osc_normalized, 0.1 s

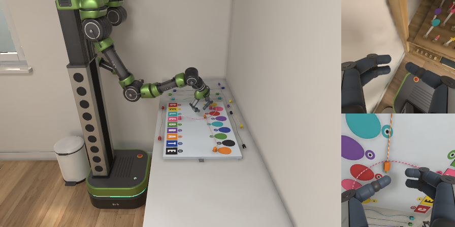R 621 -275 932, -3 5 -100, -92 -39 1, 25, tips 0 -22 130, 12 21 130, -12 20 131. L 213 253 783, 46 43 -78, 40 -88 -25, 25, tips 0 22 129, 12 -20 130, -12 -21 130. Base. Camera 498 -1528 1629, -4 87 -50, 100 3 -3

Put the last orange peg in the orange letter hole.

[0.014, 0.001, -0.064, 0.000, 0.000, 0.000, 0.60, 0.000, 0.000, 0.000, 0.000, 0.000, 0.000, 0.000, 0.000, 0.000, 0.000, 0.000, 0.000, 0.000, 0.000, 0.000, 0.60, 0.000, 0.000, 0.000, 0.000, 0.000, 0.000, 0.000, 0.000, 0.000, 0.000, 0.000, 0.000]
